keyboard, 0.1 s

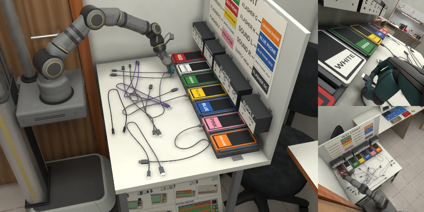R 48 935 1350, 28 95 10, 23 3 -97, 1, tips 16 29 90, 16 47 91, 5 38 52. Base. Camera 1760, -1 65 76, 100 1 0

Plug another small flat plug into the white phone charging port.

> x1 thumb -1 -4 3 index -1 2 2
